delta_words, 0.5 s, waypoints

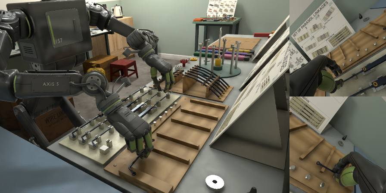R -33 398 485, 8 100 -5, 83 -9 -55, 0, tips 15 40 124, 24 54 125, 7 55 125, -10 40 63, -21 39 57. L 53 353 814, 7 100 -4, -85 8 51, 14, tips 15 -32 124, 24 -62 126, 6 -61 125, -10 -40 66, -21 -39 59. Base. Camera 420, -2 43 90, 100 6 0

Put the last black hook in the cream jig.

R left 20 up 30 away 20t502512496i499494498m499495498r500500495l500501496 L up 1 open 1t500500500i501500500m500499500r500500500l500500500 B499501500
